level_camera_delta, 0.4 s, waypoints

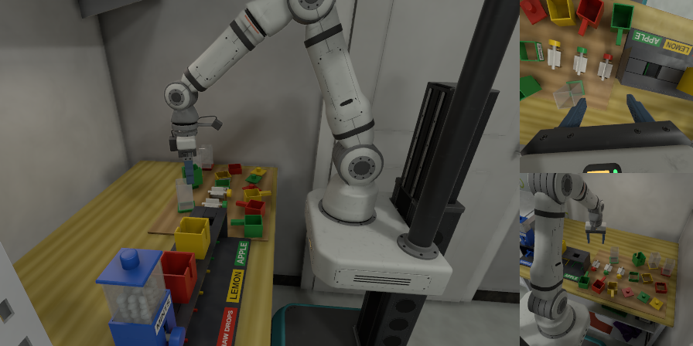R -196 346 705, 1 100 -1, 25 -1 -97, 74. Base. Camera 549, 1 43 90, 100 -2 0

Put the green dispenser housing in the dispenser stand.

R462537647501476500500
